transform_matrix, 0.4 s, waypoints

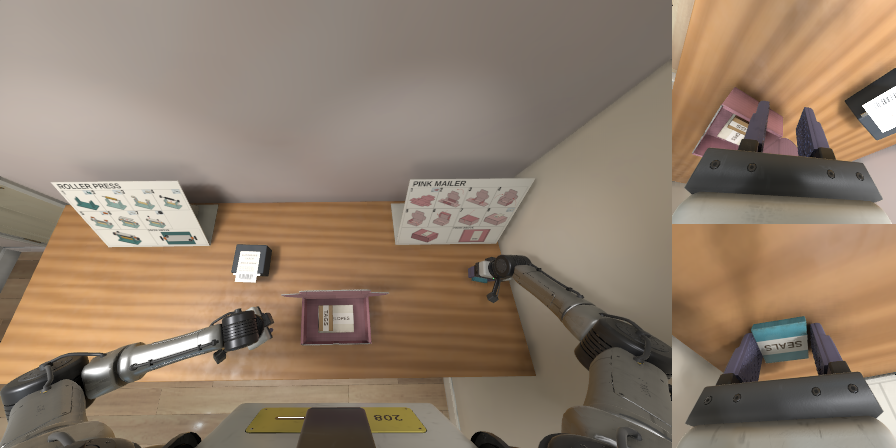R 351 -568 15, 0 0 -100, 20 98 0, 61. L 177 221 162, 0 0 -100, 86 51 0, 36. Base. Head 0 69. Camera 216 0 908, 36 0 -93, 0 -100 0
right matrix: -0.980 0.197 -0.002 0.351 0.197 0.980 0.003 -0.568 0.002 0.002 -1.000 0.015; gripper: 0.061
left matrix: -0.512 0.859 0.002 0.177 0.859 0.512 -0.001 0.221 -0.002 0.002 -1.000 0.162; gripper: 0.036
base: 0.000 0.000 0.000
head: -0.002 1.198

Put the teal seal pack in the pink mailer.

right matrix: -0.980 0.197 -0.002 0.351 0.197 0.980 0.002 -0.568 0.002 0.002 -1.000 0.021; gripper: 0.051
left matrix: -0.512 0.859 0.002 0.177 0.859 0.512 -0.001 0.221 -0.002 0.002 -1.000 0.161
base: 0.000 0.000 -0.001
head: 0.011 1.194
